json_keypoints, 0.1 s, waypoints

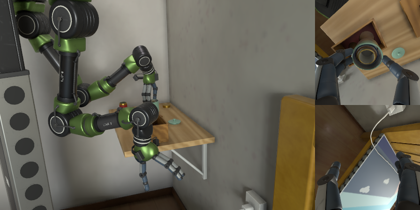R 202 -484 21, 22 -46 -86, 36 -79 50, 126, tips 0 -75 146, 12 74 147, -12 74 147. L 482 -98 177, 1 -1 -100, 88 47 0, 64, tips 0 41 145, 12 -40 147, -12 -40 146. Base. Camera -308 -1093 515, 61 74 -27, 76 -65 -5
{"right": {"points": [176.3, -429.6, 125.0, 175.8, -426.8, -15.5, 228.4, -541.6, 58.1], "thumb": [0.0, -74.9, 145.6], "index": [11.5, 73.7, 146.7], "middle": [-11.5, 73.7, 146.7]}, "left": {"points": [480.8, -96.3, 296.7, 519.0, -77.8, 176.8, 444.5, -117.4, 176.7], "thumb": [0.0, 41.3, 144.8], "index": [11.5, -39.9, 146.6], "middle": [-11.5, -40.4, 146.4]}, "base": [0.0, 0.0, 0.000]}

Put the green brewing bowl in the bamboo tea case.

{"right": {"points": [176.1, -429.3, 125.1, 175.5, -426.8, -15.4, 229.2, -540.9, 58.3], "index": [11.5, 73.6, 146.8], "middle": [-11.5, 73.6, 146.8]}, "left": {"points": [471.4, -90.0, 283.4, 501.8, -72.3, 163.5, 441.5, -107.1, 163.2], "thumb": [0.0, 27.4, 143.1], "index": [11.5, -29.6, 145.7], "middle": [-11.5, -29.2, 145.4]}, "base": [0.0, -0.4, 0.000]}
